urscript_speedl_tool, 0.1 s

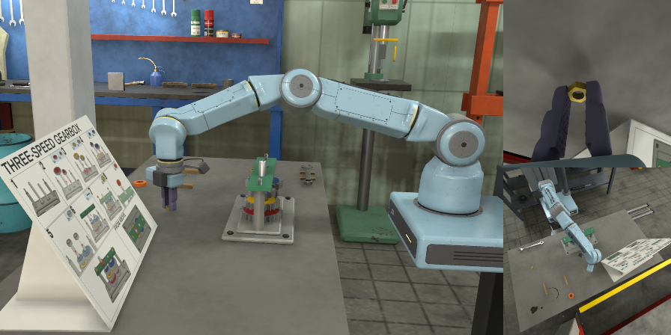R -191 420 1165, 0 100 0, 73 0 -68, 16. Base. Camera 448, 1 26 96, 100 -2 0

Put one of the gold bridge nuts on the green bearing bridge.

speedl(in_tool([0.032, 0.151, -0.127, 0.01, 0.00, -1.16]), a=5)
rq_move(227)
set_base([0.000, 0.000, 0.00])
